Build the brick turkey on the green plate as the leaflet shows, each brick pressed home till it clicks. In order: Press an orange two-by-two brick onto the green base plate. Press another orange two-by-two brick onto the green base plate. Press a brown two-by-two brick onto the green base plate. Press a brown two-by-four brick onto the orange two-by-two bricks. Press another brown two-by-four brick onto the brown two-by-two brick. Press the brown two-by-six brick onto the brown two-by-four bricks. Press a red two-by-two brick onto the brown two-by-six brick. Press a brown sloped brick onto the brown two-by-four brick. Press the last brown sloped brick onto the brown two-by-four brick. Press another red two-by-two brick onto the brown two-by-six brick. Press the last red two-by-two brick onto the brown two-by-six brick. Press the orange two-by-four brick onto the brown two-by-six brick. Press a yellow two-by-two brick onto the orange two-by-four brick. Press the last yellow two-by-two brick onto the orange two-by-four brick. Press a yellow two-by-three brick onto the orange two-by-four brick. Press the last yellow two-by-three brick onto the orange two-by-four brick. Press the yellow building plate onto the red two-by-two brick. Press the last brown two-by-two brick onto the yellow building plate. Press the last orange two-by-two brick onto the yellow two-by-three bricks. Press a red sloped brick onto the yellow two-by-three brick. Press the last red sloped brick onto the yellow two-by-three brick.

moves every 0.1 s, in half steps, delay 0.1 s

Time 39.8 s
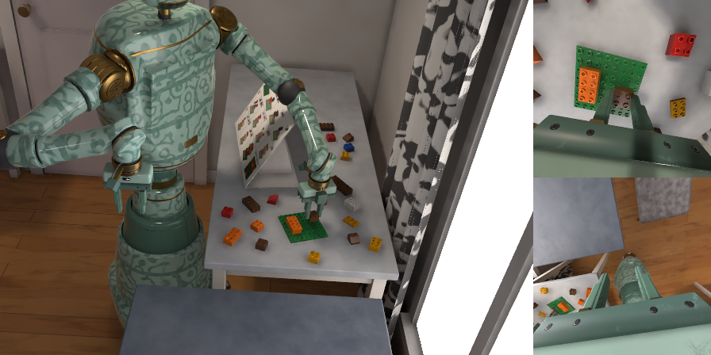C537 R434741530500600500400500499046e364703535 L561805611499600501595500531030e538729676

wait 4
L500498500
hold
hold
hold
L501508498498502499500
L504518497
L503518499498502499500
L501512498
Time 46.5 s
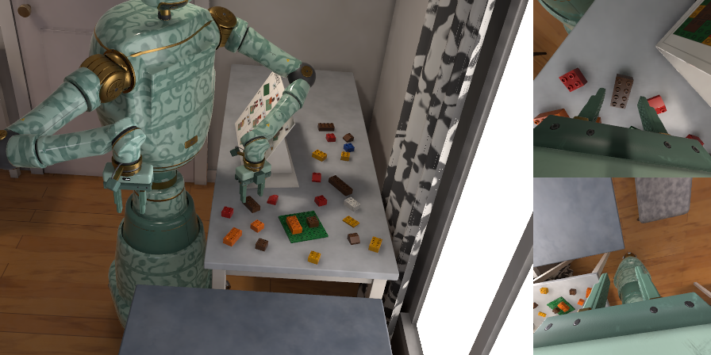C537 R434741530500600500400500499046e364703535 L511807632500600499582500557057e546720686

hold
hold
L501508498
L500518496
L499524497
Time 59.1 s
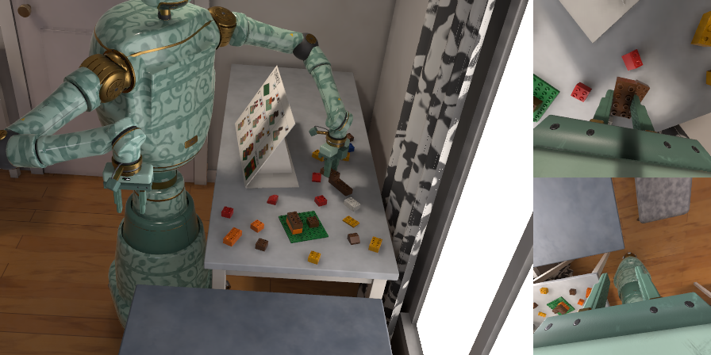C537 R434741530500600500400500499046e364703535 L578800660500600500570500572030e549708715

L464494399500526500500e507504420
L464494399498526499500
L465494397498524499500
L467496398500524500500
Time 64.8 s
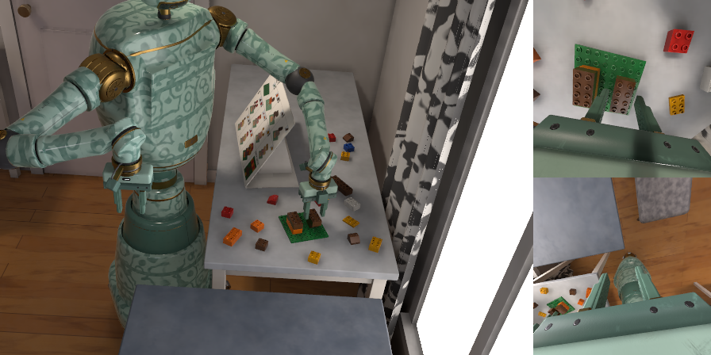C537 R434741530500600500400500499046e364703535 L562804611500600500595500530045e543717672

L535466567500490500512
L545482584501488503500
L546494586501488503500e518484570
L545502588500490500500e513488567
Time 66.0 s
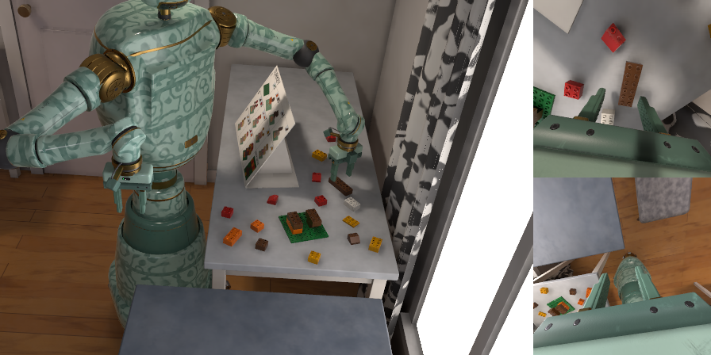C537 R434741531500600500400500499046e364703535 L589802662500600499585501553057e550711710

L506526510500494500500
L500516500501496498500
L498504499
hold
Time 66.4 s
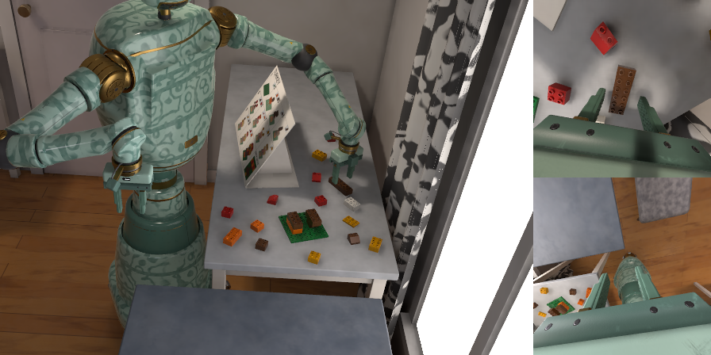C537 R434741530500600500400500499046e364703535 L590807665500600500583500556057e549714709

hold
hold
L499510497
L497520496
L496522498
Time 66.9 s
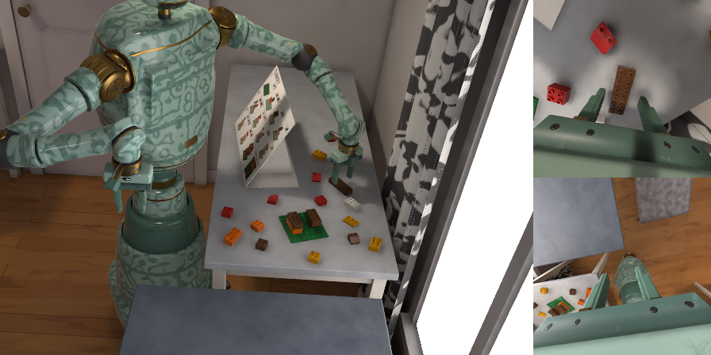C537 R434741530500600500400500499046e364703535 L590808664500600500583500556057e548714709

L498520499
L500518500
L500512500500500500460
L500506500500500500460
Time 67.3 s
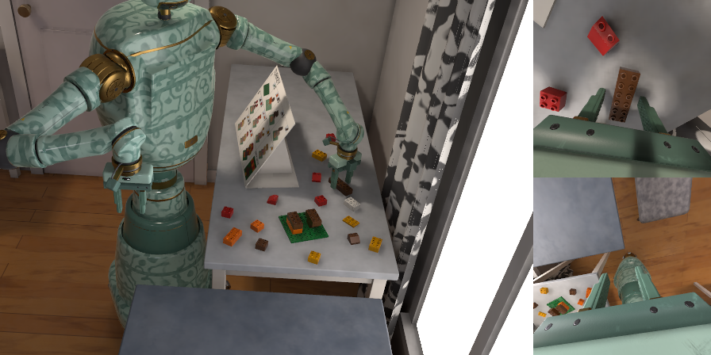C537 R434741530500600500400500499046e364703535 L590813664500600500582500557057e548717706

L500504500500500500460
L500502500500500500469
hold
hold
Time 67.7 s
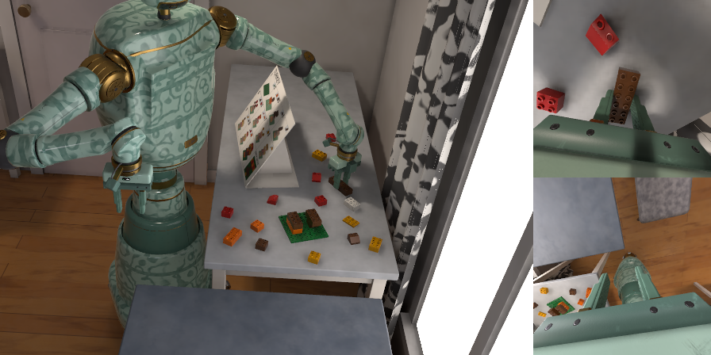C537 R434741530500600500400500499046e364703535 L590813664500600500583500557030e547718706

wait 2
L497478496500516500500
L491454486500534500500e511466517
L474446459500552500500
L453452433501564503500
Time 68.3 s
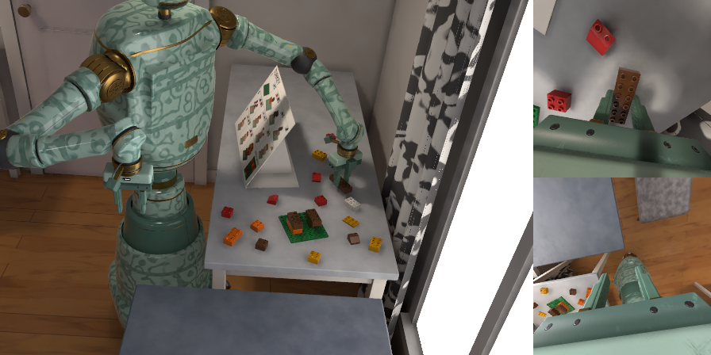C537 R434741530500600500400500499046e364703535 L589809663500600500589500546030e549714708

L447462419501566503500
L445474414500568500500
L443480414500568500500
L442482412500568500500
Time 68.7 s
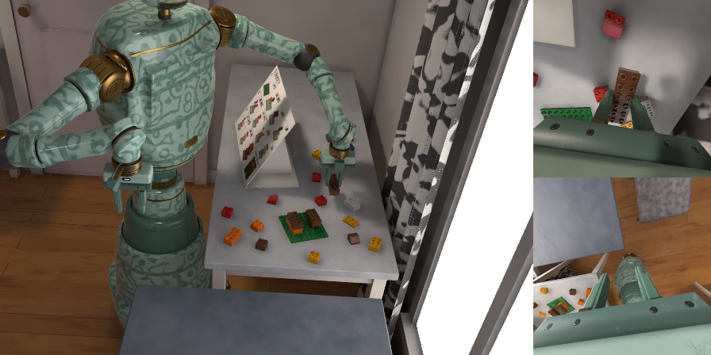C537 R434741530500600500400500499046e364703535 L578800646500600500600500496030e550712703

L442482412500568500500
L442482412500568500500e495498435
L442484412500568500500e493498427
L445488415499568502500
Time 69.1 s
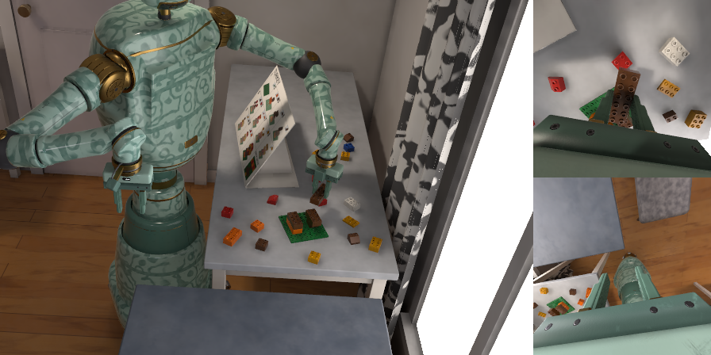C537 R434741530500600500400500499046e364703535 L566796626500600500584500446030e550712690

L452500428500566500500
L461512444500564500500
L476522468498554499500
L490524488498540499500
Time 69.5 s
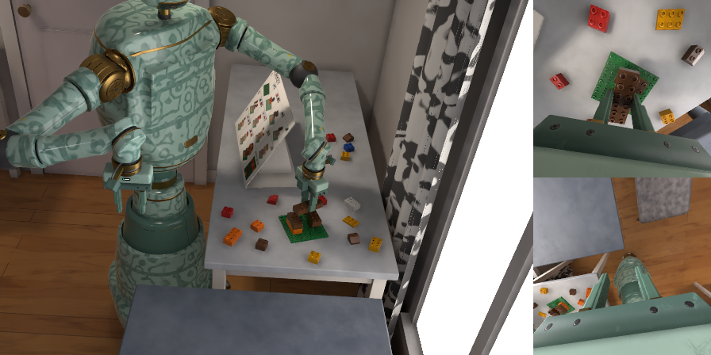C537 R434741530500600500400500499046e364703535 L555797609500600501542501409030e545716674

L499514497500520500500
L502504501500506500500
hold
hold
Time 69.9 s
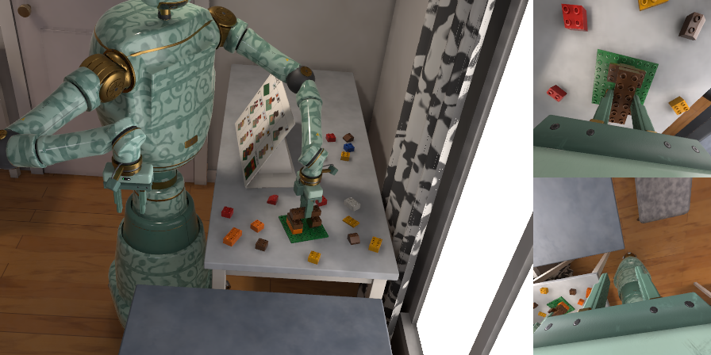C537 R434741530500600500400500499046e364703535 L554800608500600500529500404030e544717674

hold
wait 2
L500500500500498500500
L498502499497498501500
L497504501
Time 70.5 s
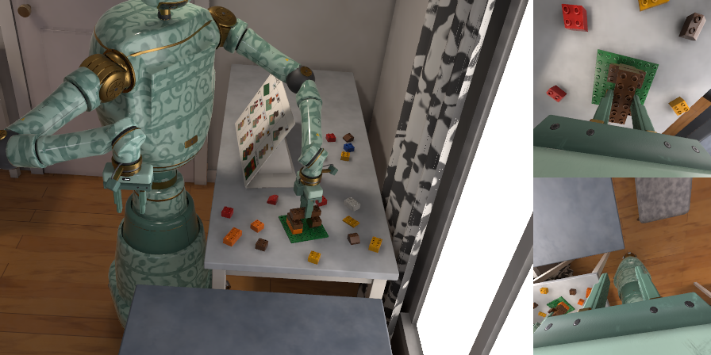C537 R434741530500600500400500499046e364703535 L554800608500600500530500404030e544717674

L499506502
L500506500
L500504500
L500508500
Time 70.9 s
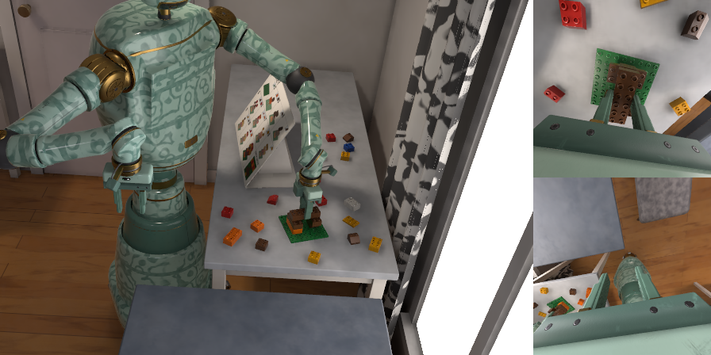C537 R434741530500600500400500499046e364703535 L554801608500600499530499405030e544718674

L500512500500500500500
L499520502
L499530502
L499530502
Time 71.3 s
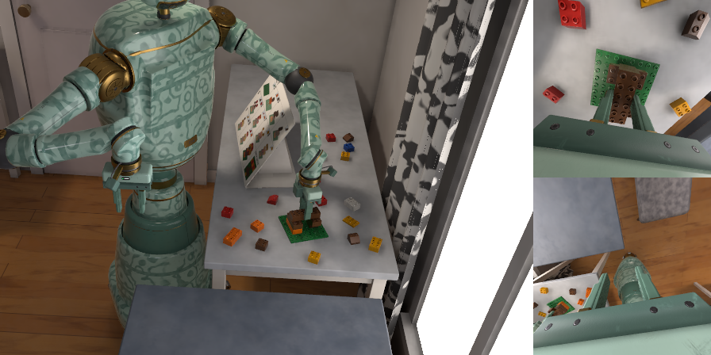C537 R434741531500600500400500499046e364703535 L554802608501600499530499405031e543719673

hold
hold
L499516502
L499508502
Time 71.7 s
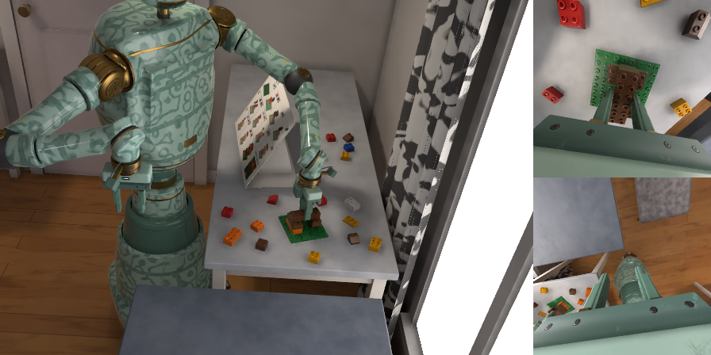C537 R434741531500600500400500499046e364703535 L554802608501600499530499405030e543719673

L499504502
L500504500500500500515
L500502500
L500500500
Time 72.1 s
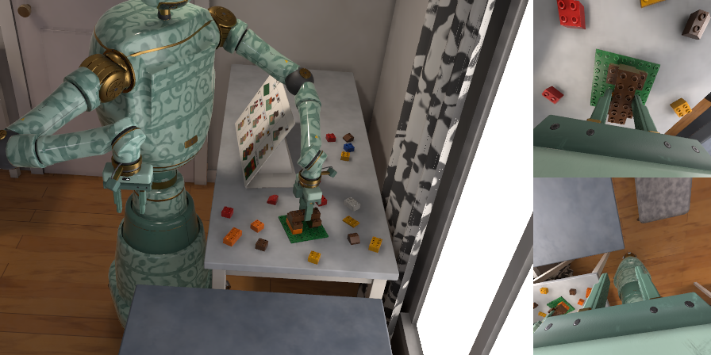C537 R434741530500600500400500499046e364703535 L554803608501600499530499405045e544719674

hold
L499492502500498500500
L500474504500494500500
L504456513500490500500
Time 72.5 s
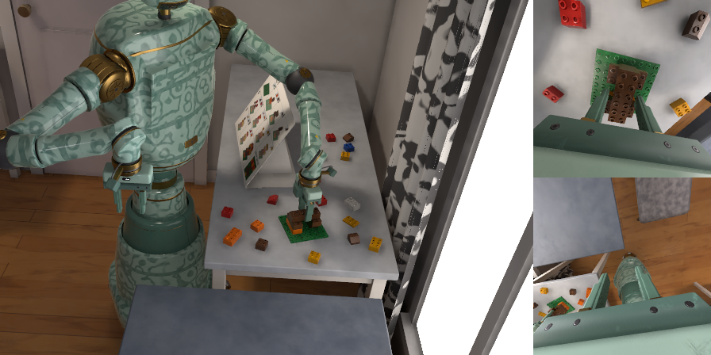C537 R434741530500600500400500499046e364703535 L554800609501600499532499405045e544717675

L514456548500482500500e528466550
L521468583502474501512e530466578
L526484599501470503500
L528498602501470503500
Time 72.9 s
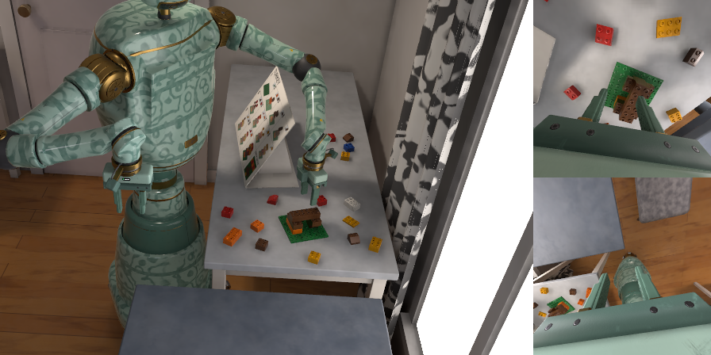C537 R434741530500600500400500499046e364703535 L558793624501600499548499412057e550711690

L527506604502470501500
L527506604500470500500
L527506606500472500500
L527506606502472501500
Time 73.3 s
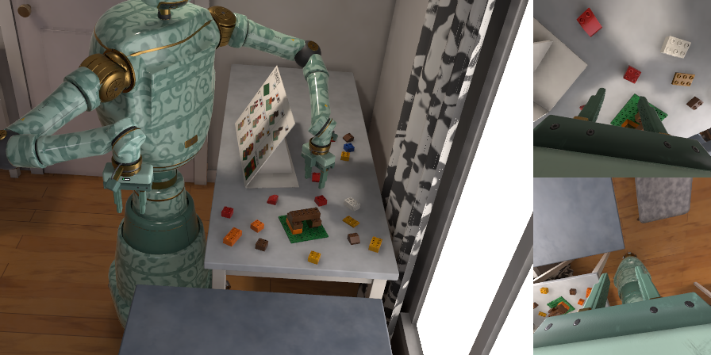C537 R434741530500600500400500499046e364703535 L563794644501600499565499424057e551709706

L526506603502472501500
L527506601500470500500
L527508601500470500500
L528506602502472501500
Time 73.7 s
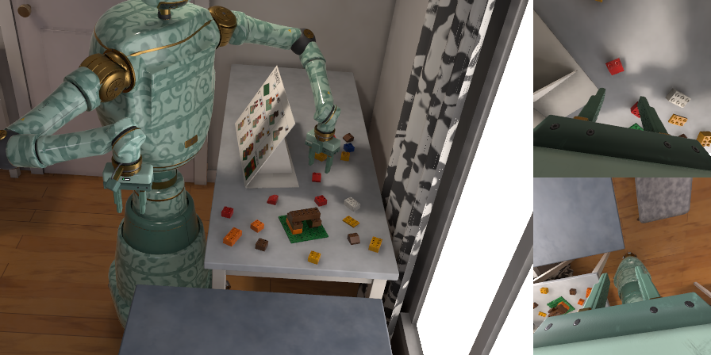C537 R434741530500600500400500499046e364703535 L570795669501600499582499442057e546706728

L527506604502472501500
L527506601500470500500
L526506603500470500500
L526506603500472500500
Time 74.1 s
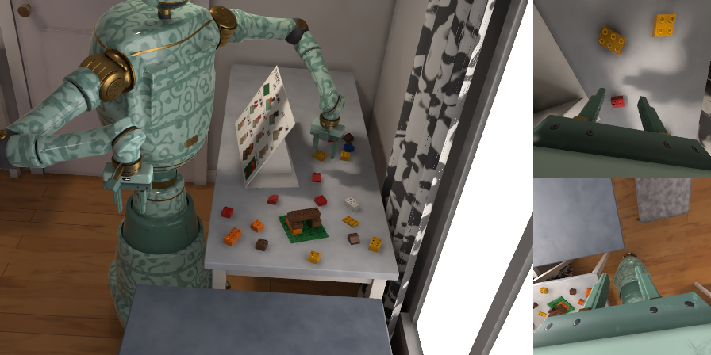C537 R434741530500600500400500499046e364703535 L575797689500600500591500460057e541703737

L527506601500472500500
L528506602500470500500
L526506603500470500500
L526506603500472500500
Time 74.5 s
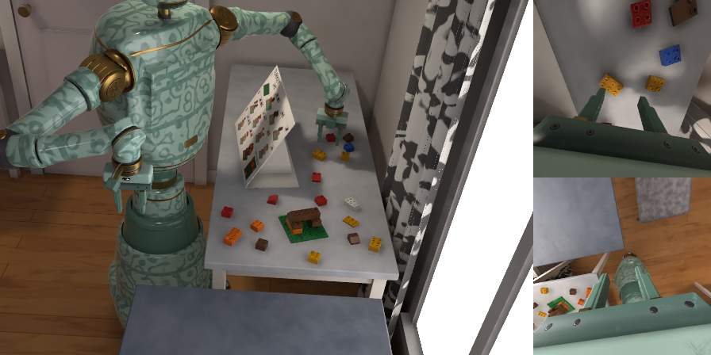C537 R434741530500600500400500499046e364703535 L582798715500600499599500484057e535700747

L527508601500472500500
L526510599502470501500
L522518583503472499500e505506494
L516526565501474498500
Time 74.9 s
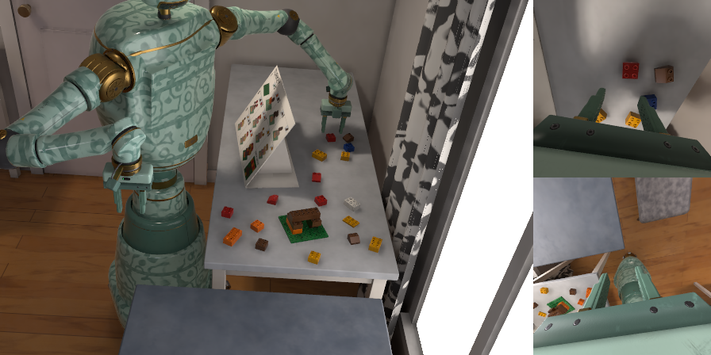C537 R434741530500600500400500499046e364703535 L587801734499600500600501504057e533700749

L510528537501476498500
L502528514500482500500
L499518502500492500500
hold
